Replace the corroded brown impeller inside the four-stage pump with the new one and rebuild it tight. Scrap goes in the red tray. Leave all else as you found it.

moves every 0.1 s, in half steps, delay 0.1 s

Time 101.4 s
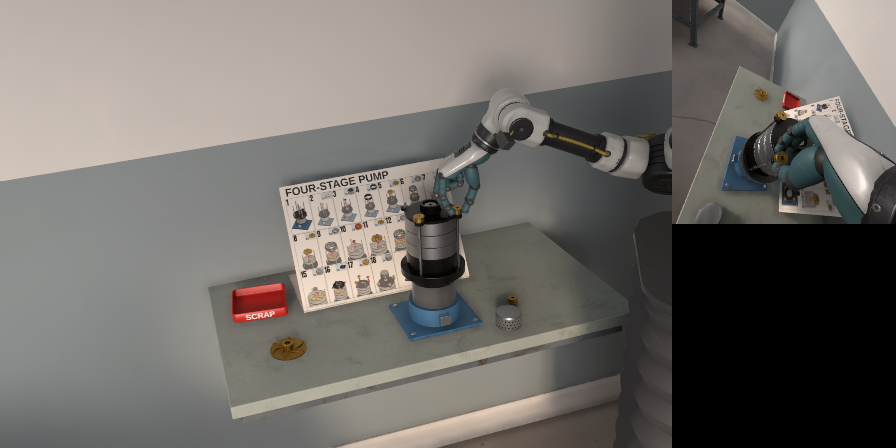C525 R555646578501600501400501493012t516533624i524560625m506561625r490541557l479540552e652619563

R498496500500394502500
R498496500500392500500t500523491i498490496m500490495r499501499l500501499
R498496500500390500500
R498496498498394500500t499522492m500490496r499501499
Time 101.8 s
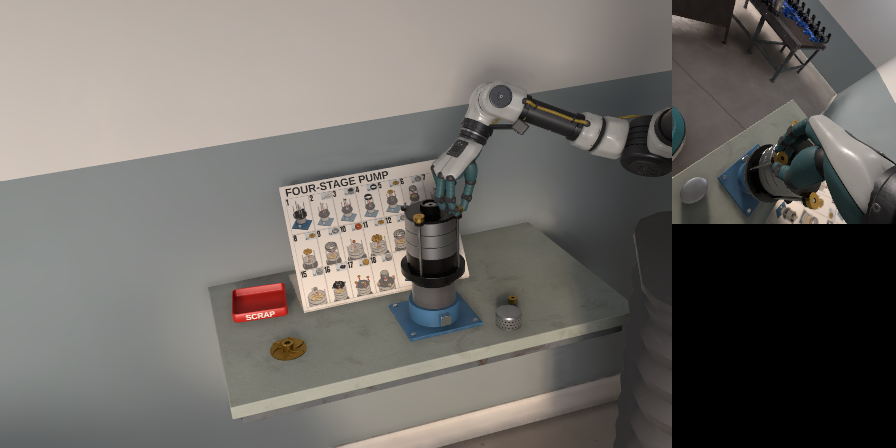C525 R555646578500600501429501429012t516533624i524560625m506561625r490542556l478542551e637617564

R499494496498426500500t500522491r500501500
Rt500524490i498489496m499489495
R499496496500492500500
Rt500525490
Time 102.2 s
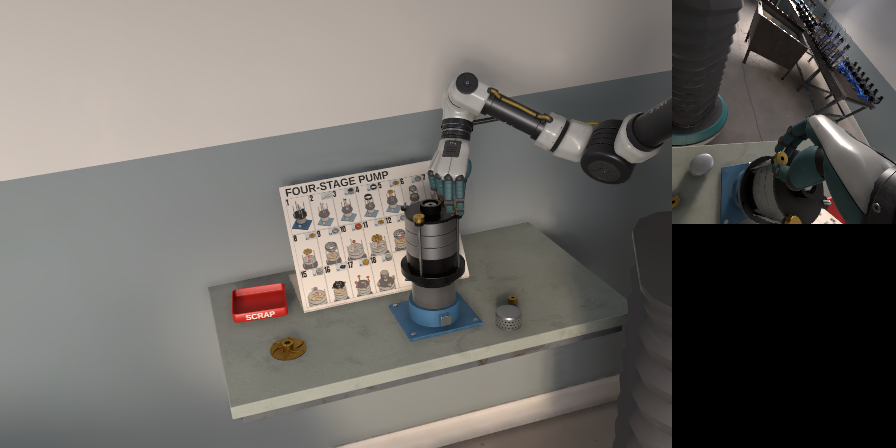C525 R555646578500600500464500407012t516533624i524560625m506561625r490543556l478542551e626616562

Rm500488495
hold
Rt500515495i498494498m500493497
Rt500501500i500499500m499499500
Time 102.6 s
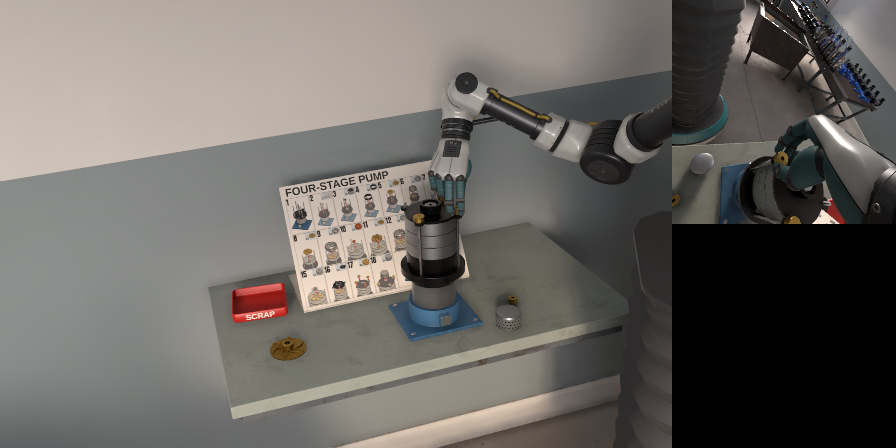C525 R555646578500600500464500407012t515533624i524559624m506561625r490543556l478542551e626616562

Rt500498500i500502500m499502500
R498494498500506500500t500497500i501504500m499504500
R498496498500528500500t500496499i500507500m500506500r500499502l500499501
R500496498500566500500t499496499r500498504l500498504
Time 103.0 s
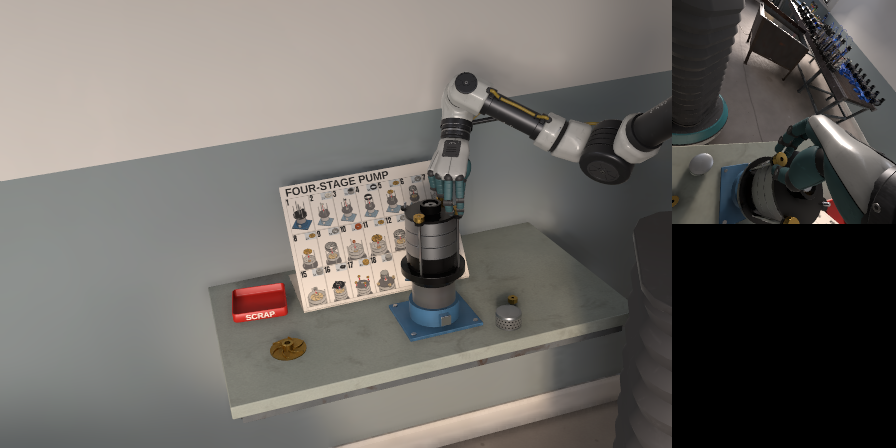C525 R555646578500600500462500408019t516529624i525562625m505564625r490543556l478542551e627616562

R504498499500594500500t499496500r500499503l501498506
R505496497500608500500t500498500m501501500r500499506l500500504
R503496496500610500500t500500501l500500502
R499496496500608502500r500500504l500500502
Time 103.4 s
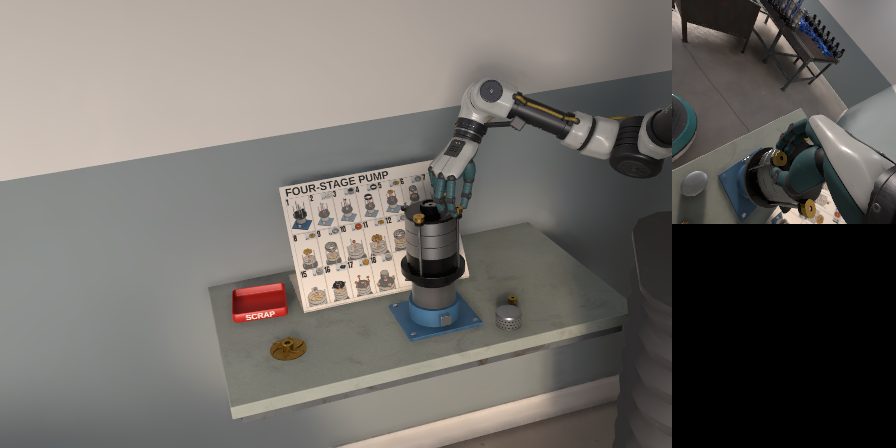C525 R555646578501600500415501447027t515525624i524567625m506568625r490541561l478540556e648616566

R499496496500606502500r500500502
R497496495500606502500r500500502
R498498498500608500500i499501501l500500502
R498500498500610500500
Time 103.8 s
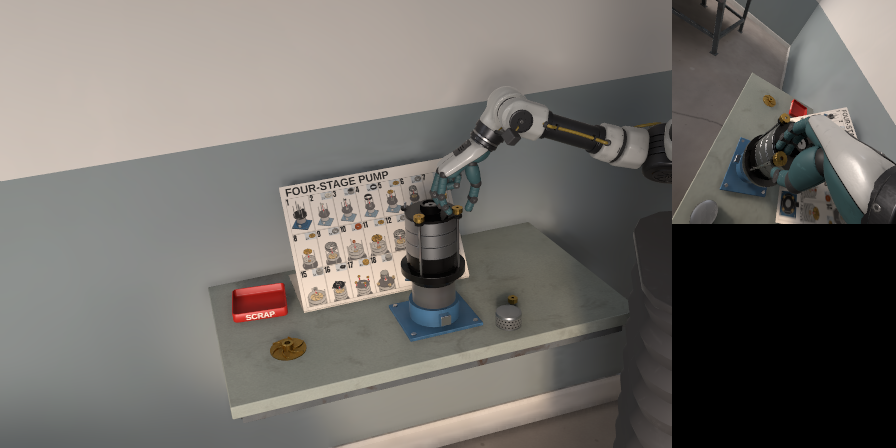C525 R555645578499600500401499516026t515526625i524567625m507567625r490541565l478540558e652626556

R498500500500610498500r500499501
R498500500500612498500m500502501l501499501
R498500498501612496500
R501500496501610496500
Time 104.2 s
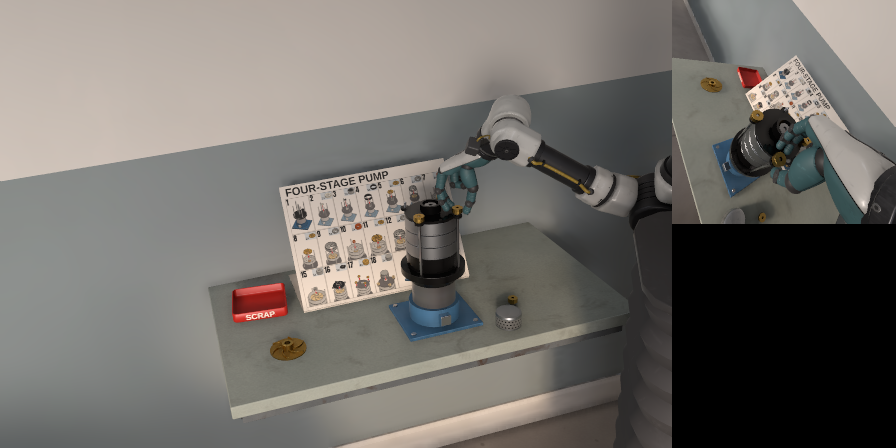C525 R555645579498600500438499579027t515526625i523568626m506568625r490540566l478539559e632639532

R501498494500608498500
R501498496500610498500
R499498496498596498500
R499498496498558498500
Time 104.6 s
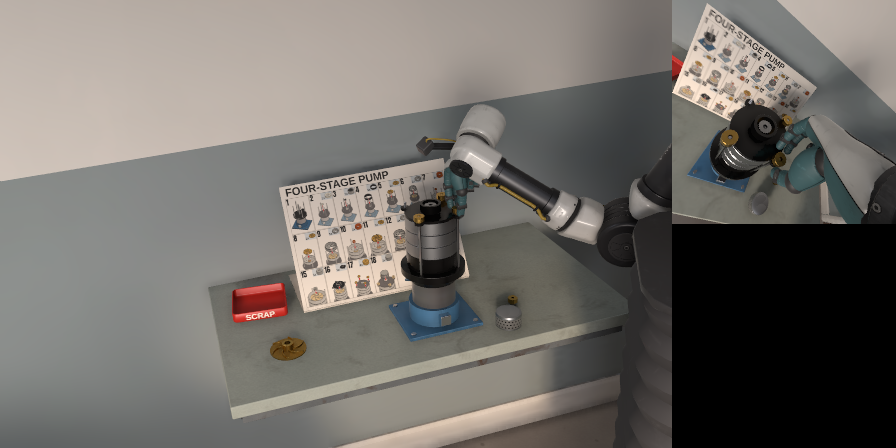C525 R555645579499600501506500600028t515526625i523568626m506568625r490540566l479539560e614637521

hold
R503498496500502498500
hold
R501496496
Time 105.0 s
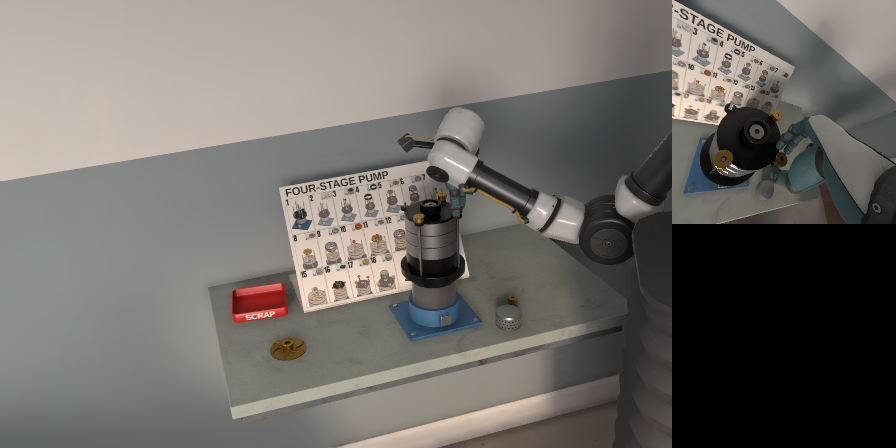C525 R555646578500600500523500597028t515526625i523568626m506568625r490540566l479539560e612636521

Rt500505500i500495500m500496500
Rt500506500i500494500m500495500
R500496498500502500500t500506500i500493500m500494500
Rt500505500i500495500m500494500
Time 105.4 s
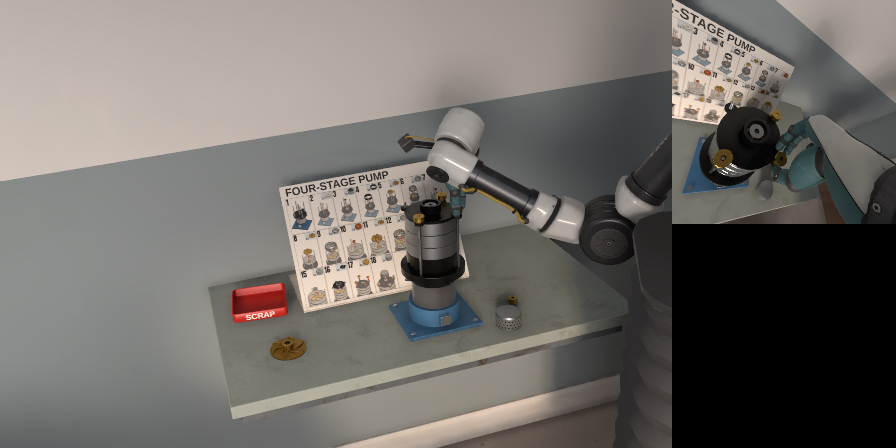C525 R555646578500600500523500597019t515529625i523563626m506565626r490540566l479539560e611636521

R500496498500500500500t500504499i500498499m500499499
R503498496500492500500t501510497i499495498m500497498r500501498l500500498
R503498496500482500500t502517494i499493497m499495497r500500497l501500497
R502496498500454500500t502518494i499492497m499493497
